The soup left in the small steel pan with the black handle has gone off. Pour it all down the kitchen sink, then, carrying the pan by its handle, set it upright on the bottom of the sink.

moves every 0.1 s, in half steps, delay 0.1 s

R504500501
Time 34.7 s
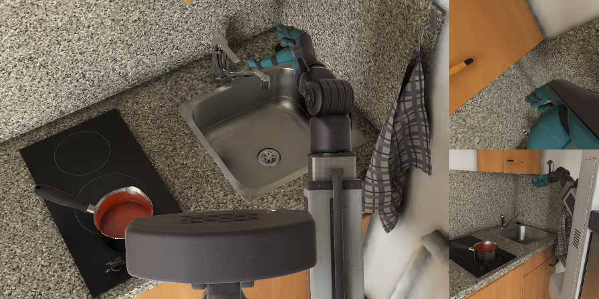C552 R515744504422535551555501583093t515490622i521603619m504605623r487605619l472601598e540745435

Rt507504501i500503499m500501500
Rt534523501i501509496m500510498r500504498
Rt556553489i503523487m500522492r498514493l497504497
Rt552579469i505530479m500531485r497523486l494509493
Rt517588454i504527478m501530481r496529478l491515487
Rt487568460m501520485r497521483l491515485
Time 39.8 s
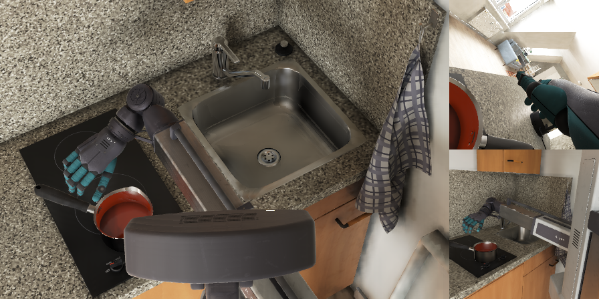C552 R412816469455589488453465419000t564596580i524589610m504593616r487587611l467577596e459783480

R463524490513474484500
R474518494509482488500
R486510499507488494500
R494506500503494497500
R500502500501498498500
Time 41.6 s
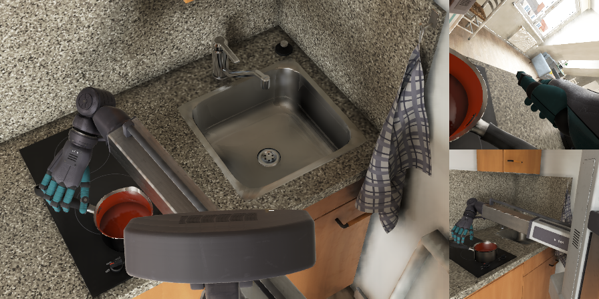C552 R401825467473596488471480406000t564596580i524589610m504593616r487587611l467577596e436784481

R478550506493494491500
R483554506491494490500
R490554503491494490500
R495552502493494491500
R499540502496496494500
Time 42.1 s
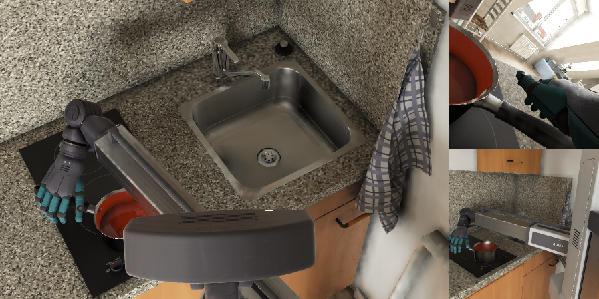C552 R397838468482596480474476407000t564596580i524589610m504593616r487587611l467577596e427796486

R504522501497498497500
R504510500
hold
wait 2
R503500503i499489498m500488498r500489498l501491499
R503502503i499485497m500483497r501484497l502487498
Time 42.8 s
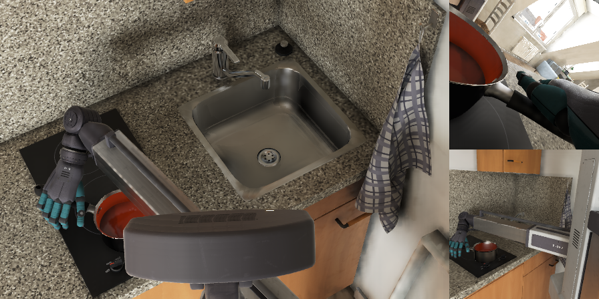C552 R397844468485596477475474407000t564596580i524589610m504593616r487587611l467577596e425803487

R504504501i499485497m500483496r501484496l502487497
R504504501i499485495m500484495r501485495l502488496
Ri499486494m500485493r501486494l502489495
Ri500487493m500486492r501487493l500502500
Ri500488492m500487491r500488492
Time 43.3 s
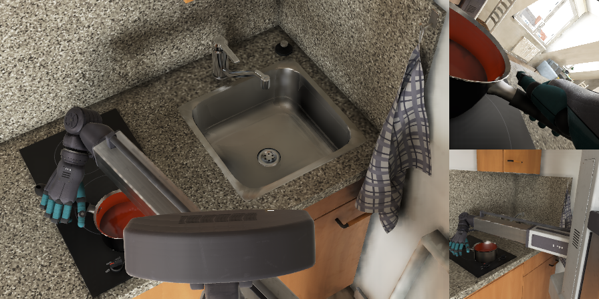C552 R397845468485596477475474407000t564596580i522566604m504568610r488564605l470558592e425803487

Ri500489491m501488490r500489491
Ri499488490m501487489r500488490
Ri499488489m500487488r501488488
Ri500488488m500487486r501488487
Ri500493493m500493492r500492491l500498499
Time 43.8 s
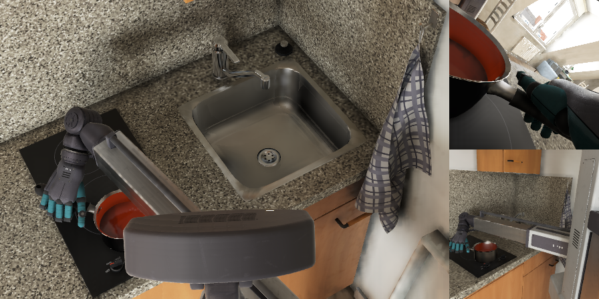C552 R397845468485596477475474407000t564596580i522550592m505550596r489547593l470564593e425803488

Rt499500500i501500500m500500499r500500499l500497499
Rt498501500i500500499m500500499r500500499l500497499
Rt496502499i500499498m500499498r500500498l500497499
Rt495502499i500499497m500499496r500499497l500496498
Rt496502499i500499496m500499496r500499497l501496498
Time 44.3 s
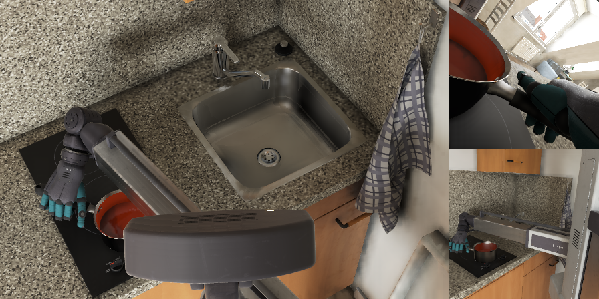C552 R397845468485596477475474407000t562597580i522542583m505541586r489539582l470561592e425803487

Rt496502499i500499496m500499496r500499497l501496498
Rt496502499i500498495m500498495r500499496
Ri500498495m500499495r500499496l500498499
Ri500499495m500499495r500499496l500498499
Ri500499495m500499495r500499496l500498499
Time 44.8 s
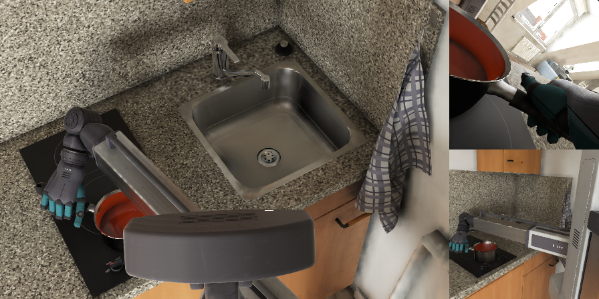C552 R397846468485596477475474407000t556600578i522540579m505539579r489537577l471556590e425804487

Rt501499500i500499495m500499495r500499496l500498499
Rt504498501m500499495r500499496l500498499
Rt507497501i500499495m500499494r500499496l500498498
Rt508496502r500499496
Ri500499495m500499494r500499496l501498498
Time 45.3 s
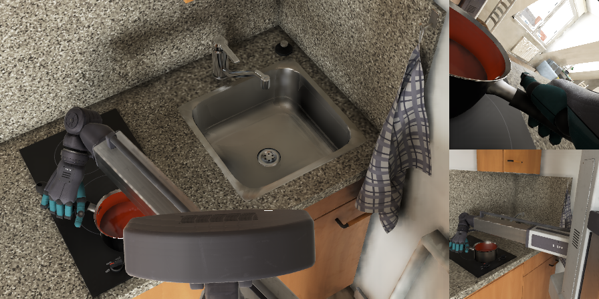C552 R397846468485596477475474407000t559598579i521539577m505536575r489535573l470553588e425804487

Rr500499496
Rm500500494r500499496l500498498
Ri500499495m500500494r500500496
Rt501500500r500500496l500498498
Rm500500494r500500496
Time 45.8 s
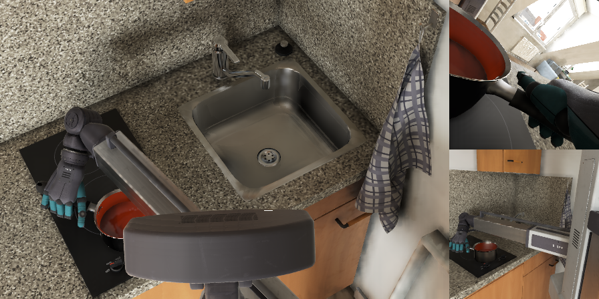C552 R397846468485596477475474407000t564596580i521538576m505534572r489533570l471550585e425804488

Ri500499495r500500496l501498498
Rr500500496
Rm500500494r500500496l500498498
Rr500500496
R502496501i500499495r500500496l500498498
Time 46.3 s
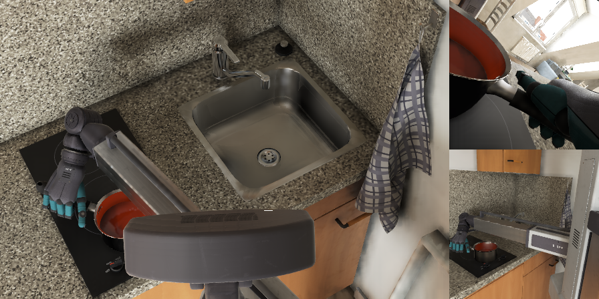C552 R397846468485596477475474407000t565596579i521538576m505533571r489532568l472548583e425804488

Rr500500496
Rr500500496l500499498
Rm500500494r500500496l500499498
Rr499500496l500499498
Ri500499495r499500496l500499498
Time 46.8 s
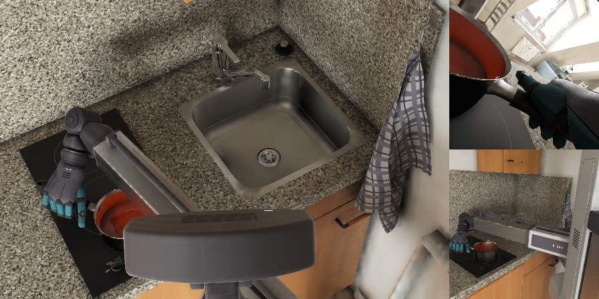C552 R397845468485596477475474407000t565596579i521537575m505533570r489531567l472546580e425804488

R502494501r500500496l500499498
R502484501r500500496l500499498e496486500
R502470501r500500496l500499498e496472500
R504458501r500500496l500499498e496460500
R504448501i501499494m500500494r500500496l500499498e495450502
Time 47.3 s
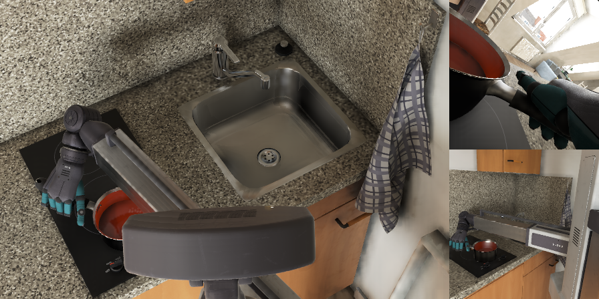C552 R397843468485596477475474407000t565596579i521537575m505532569r489530565l472544577e425801487

R504438501500500496500r500500496l500499498e492442503
R504442501r500500496e490446503
R502450501498500493500r500500496l500499498e490454503
R502468501i500500494m500501494r500500496e490470503
R502464501r500500496l500499498e493466502
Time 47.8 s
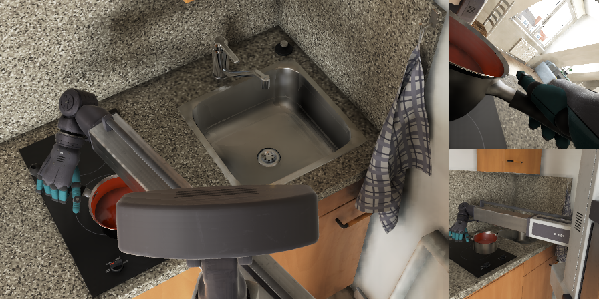C552 R397830468484596478475474407000t565596580i522536575m505531568r489529563l472543574e425787487

R504462501r500500495l500499498e497464503
R504458501e493460502
R502454501l501499498e493456502
R502450501e492454503
R504460501498500493500e493462502
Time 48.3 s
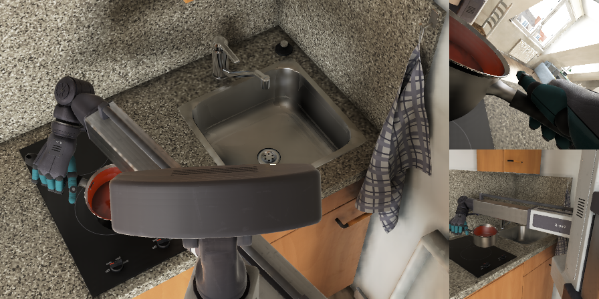C552 R397819468485596478475474407000t564596579i521536574m505531568r489528562l472541572e425777487

R504462501l500499498e494464504
R501462503e494464504
R502472501e496472500
R504486501l500499498
Rm500501494
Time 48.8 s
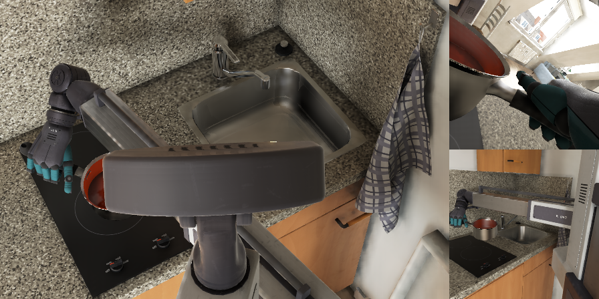C552 R397810468486596477475474407000t564596579i521536574m505531568r489528562l472540571e425768487

hold
R502492501l500499498
hold
R504494501
R511498504499502497500l500499498
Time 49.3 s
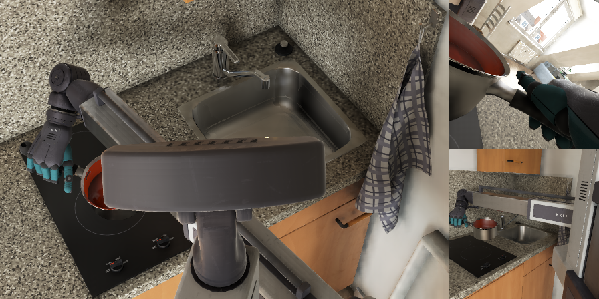C552 R397810468486596477475474407000t564596579i521536574m505531568r489528562l472538570e425768487

R520500508497508497500
R529502509496512494500
R535504509498512495500l500499498
R546506514498518495500
R559510519496524494500
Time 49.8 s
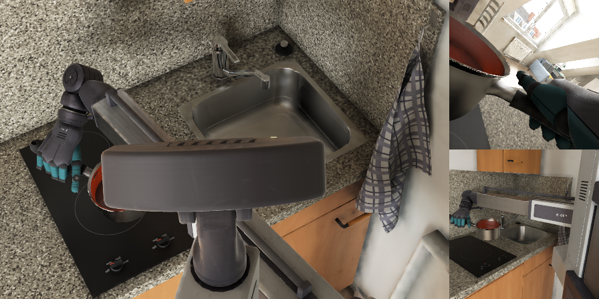C552 R401811469484596477469473409000t564596579i521536574m505531568r489528562l472537569e432770488

R575512523493530495500l500500498
R588514528493536497500
R602516531493542497500l500500498
R613516536494546500500
R618514538496546500500
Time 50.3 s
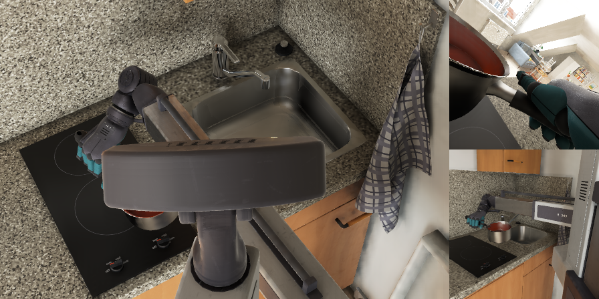C552 R420815475478595478445470422000t564596579i521536574m505531568r489528562l473537568e461775488

R618512538496546500500
R618508538497546501500
R618506540499546502500l500500498
R617504542499544502500
R614502543500544500500
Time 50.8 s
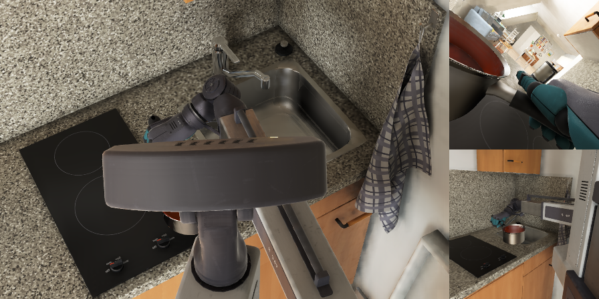C552 R455820487465593491417464458000t564596579i521536574m505531568r489528562l473536568e502780482

R616500543502544501500
R616498543504544501500
R614496545504542500500l500500498
R613496546505542498500
R611494550508542497500
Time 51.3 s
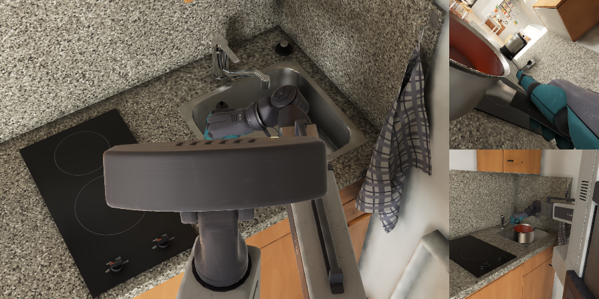C552 R486821499461591511408462493000t564596579i521536574m505531568r489528562l473536567e533782474

R609494549508542497500
R609494551509542495500
R608492553509542493500l500500498
R604492554512542492500
R603494555513544490500
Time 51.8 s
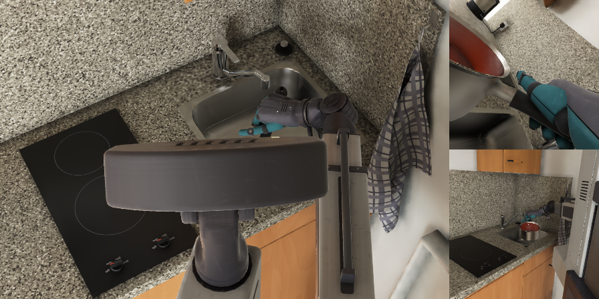C552 R513820512471590532410462522000t564596579i521536574m505531568r489528562l473536567e553782468

R600494558512544485500
R594494561513542484500
R585494562514540480500l500500498
R575494560513540477500
R563494553511536478500
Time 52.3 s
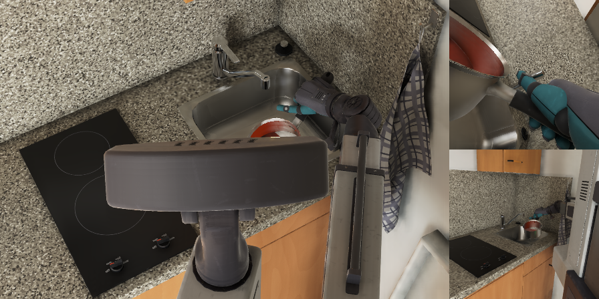C552 R541819528498585552421467551000t564596579i521536574m505531568r489528562l473536567e562781466

R554494549510532476500
R543494543510528476500l500500498
R535494537508526475500
R526494532508522475500
R517492528507518477500
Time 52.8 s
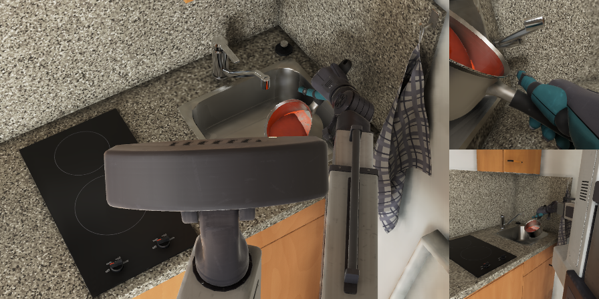C552 R559819543537574556434478572000t564596579i521536574m505531568r489528562l473535567e558783471

R511490521507516477500l500500498
R504490517507514477500
R497490512507512477500
R493488506508510475500
R488486502506508474500r500501495l500500498
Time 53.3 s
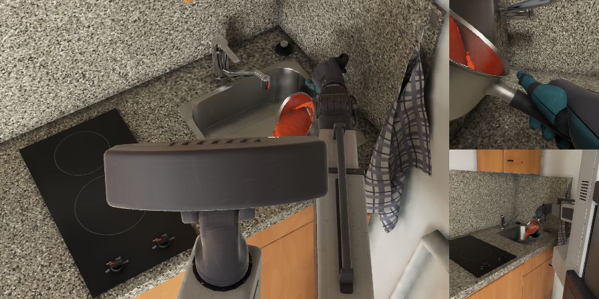C552 R564817548561557555441486580000t564596579i521536574m505531568r489528562l473535566e550785474

R484484498506506474500
R481486495508502475500
R482486491510502474500
R483484489510500474500m500501494l500500498
R482482486508498475500
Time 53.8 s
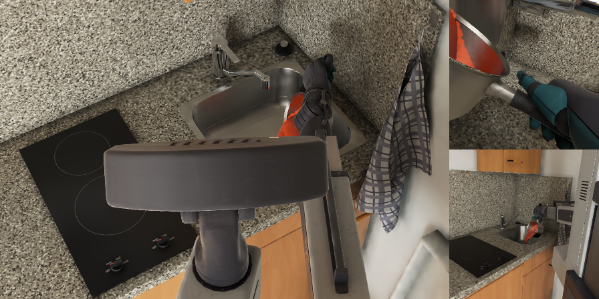C552 R560813547576534556442495582000t564597579i521536574m505531568r489528562l473535566e540789472

R482484485508498475500
R485482483510498474500
R485480483510496474500l500500498
R486480482510494474500
R487482480511494472500
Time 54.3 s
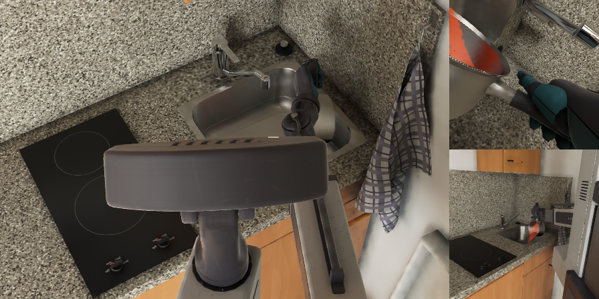C552 R555807543580508560440502580000t564597579i521536573m505531567r489528562l473535566e534793466

R487480480514494471500
R485480479514494471500i500499495l500500498
R484482476514492469500
R485484479514494471500
R488486482512496475500
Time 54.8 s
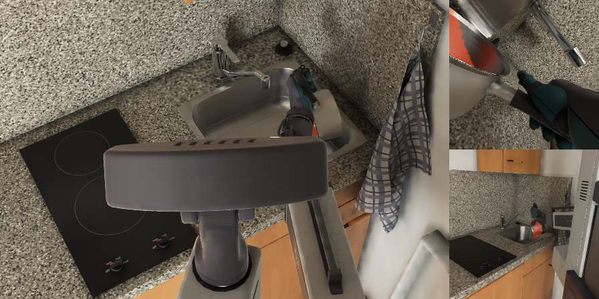C552 R551801537575482564437509577000t564597579i521535573m505531567r489528562l473534565e532798459

R491490486510496480500l500500498
R494494489507498483500
R497496492504498489500
R498496495503500493500m500501494
Rl500500498
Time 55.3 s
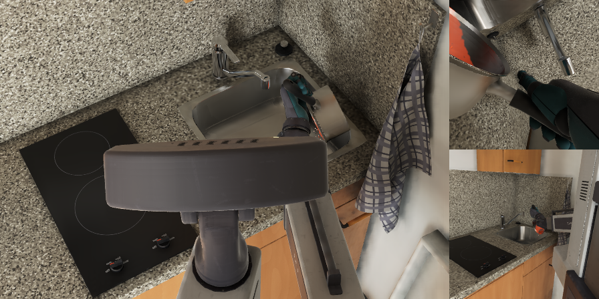C552 R546798533566461564436514575000t564597579i521535573m505531567r489528562l473534565e532802456

R503498499502500501500
hold
R504498501i500500495
Rl500500498
hold
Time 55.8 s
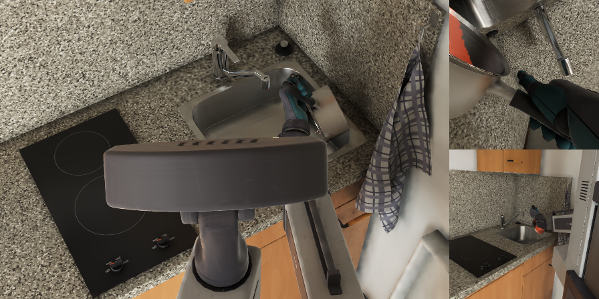C552 R546798532566460563436514576000t564597579i521535573m505531567r489528562l473534564e531803455

R504500500
R504500500499500502500
R504500501
hold
hold
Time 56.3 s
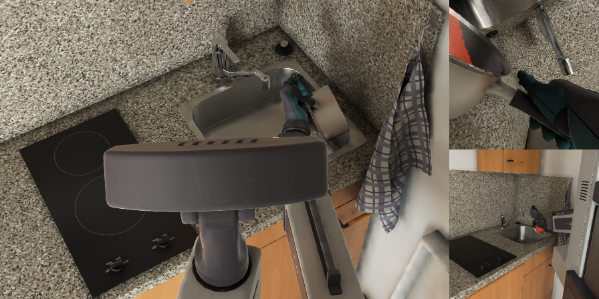C552 R546798532567461563436513576000t564597579i521535573m505531567r489528562l473534564e531803455

hold
hold
hold
hold
hold
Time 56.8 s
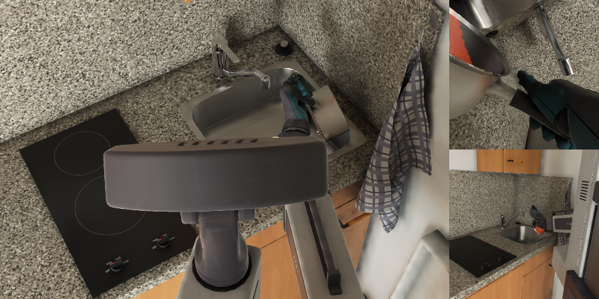C552 R546798533567461563436513576000t564597579i521535573m505531567r489528562l473534564e531803456

hold
hold
hold
hold
hold
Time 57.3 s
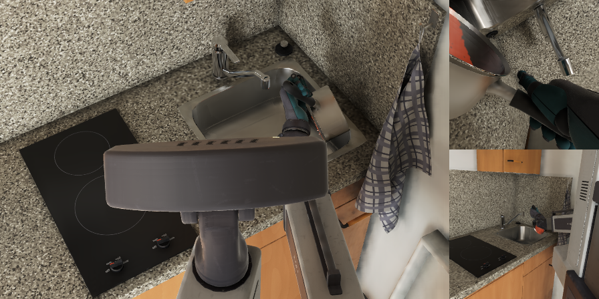C552 R546798533567461563436513576000t564597579i521535573m505531567r489528562l473534564e531803456

hold
hold
hold
hold
hold
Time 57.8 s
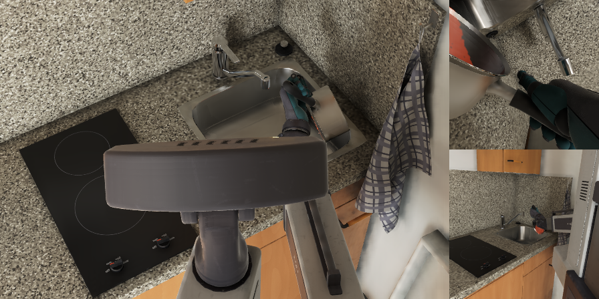C552 R546798533567461563436513576000t564597579i521535573m505531567r489528562l473534564e531803456

hold
hold
hold
hold
hold
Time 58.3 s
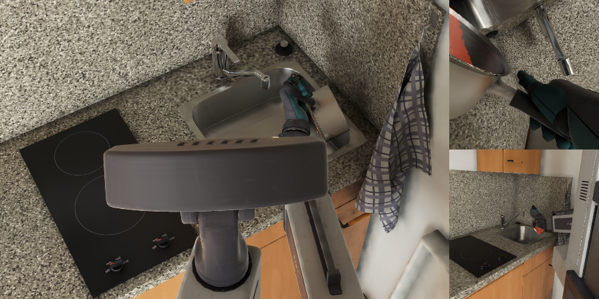C552 R546798533567461563436513576000t564597579i521535573m505531567r489528562l473534564e531803456

hold
hold
hold
hold
hold
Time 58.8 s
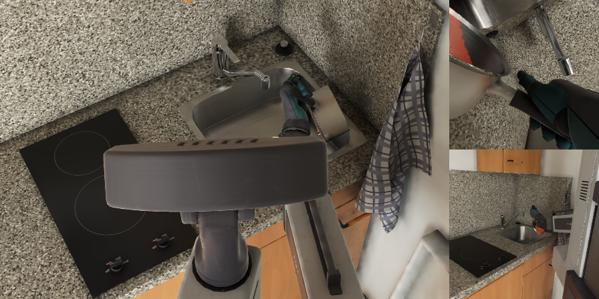C552 R546798533567461563436513576000t564597579i521535573m505531567r489528562l473534564e531803456

hold
hold
hold
hold
hold
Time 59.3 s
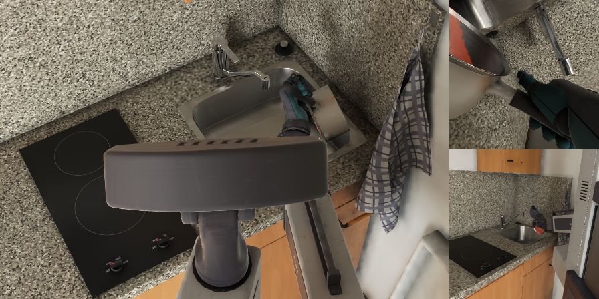C552 R546798533567461563436513576000t564597579i521535573m505531567r489528562l473534564e531803456

hold
hold
hold
hold
hold
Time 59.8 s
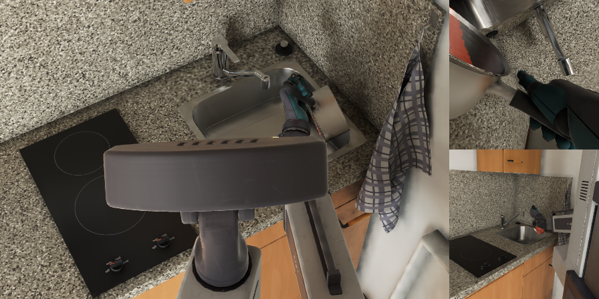C552 R546798533567461563436513576000t564597579i521535573m505531567r489528562l473534564e531803456

hold
R506500502497500501500
R507504505496500505500
R509510510494502510500l500500498
R511514515491502518500
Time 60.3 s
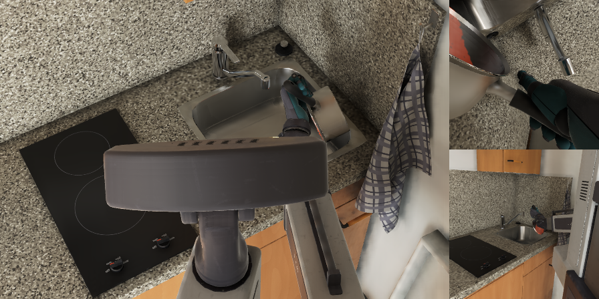C552 R547799533567463564436513576000t564597579i521535573m505531567r489528562l473534564e532803456

R515520521489502523500
R521528523485504528500
R524536527482506536500
R522540530480506539500
R518546531479506543500
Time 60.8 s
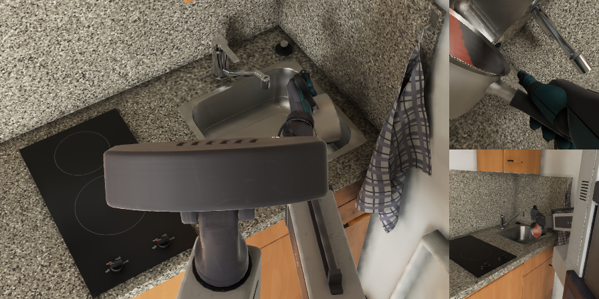C552 R551807539576488564436506577000t564597579i521535573m505531567r489528562l473533564e533800461

R513550527479508543500
R508552524479508543500
R501554524478508545500
R493556523480508546500
R486558525482506547500
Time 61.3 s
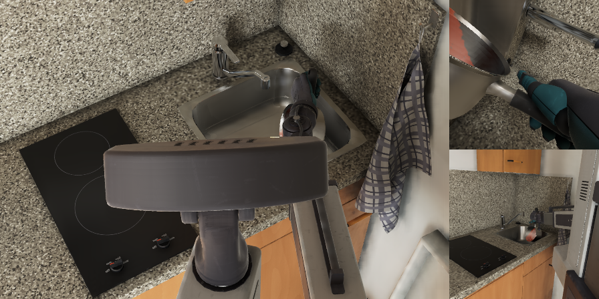C552 R554821545577526558441497581000t564597579i521535573m505531567r489528562l473533564e534799472

R479560526481502548500
R473562526481500548500
R466564525483498549500
R462566526483496549500
R460568525485494550500
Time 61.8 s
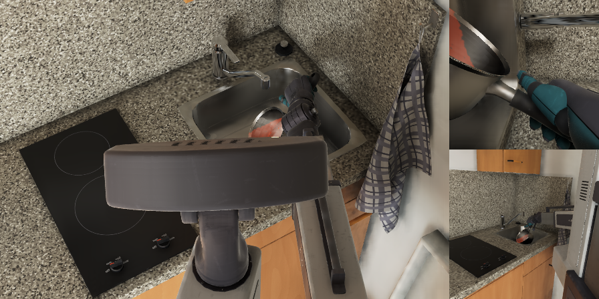C552 R547841553557568547447486584000t564597579i521535573m505531567r489528562l473533564e536802483

R458570524485492548500
R460570525486490546500
R462570526486490546500
R467564524488490542500
R472556521487490538500
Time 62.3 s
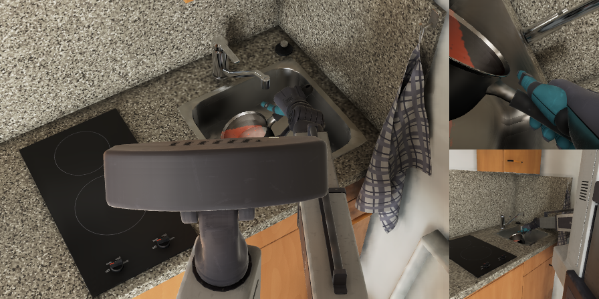C552 R535860559525588540449476583000t564597579i521535573m505531567r489528562l473533564e541815495

R480548518488490532500
R483542515488492525500
R489536513487494521500
R493532512489494517500
R496528509493494512500
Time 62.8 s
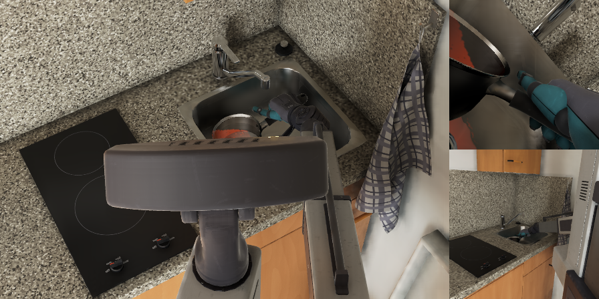C552 R527875564497595532450471582000t564597579i521535573m505531567r489528562l473533564e546827505

R497522507494496509500
R500516506
R501510503497498503500
R502504501496498505500
hold
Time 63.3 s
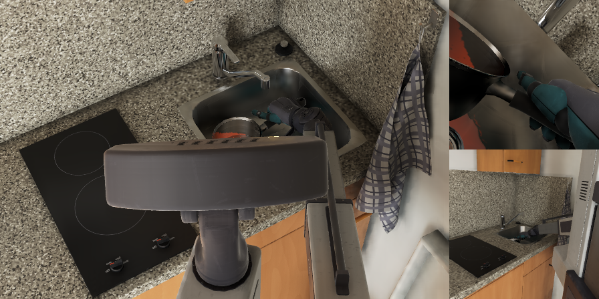C552 R526882567490596528449471581000t564597579i521535573m505531567r489528562l473533564e548832510

hold
hold
hold
hold
R501496498
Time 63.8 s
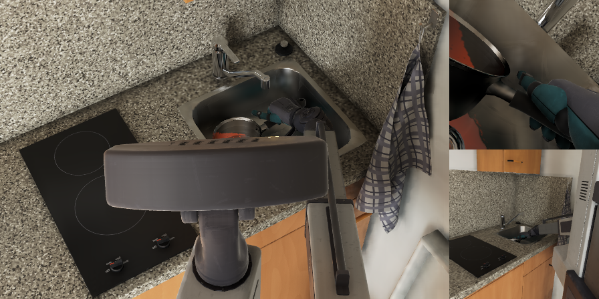C552 R526883567488596527449471581000t564597579i521535573m505531567r489528562l473533564e548833510

R499496497
hold
hold
hold
R503500499
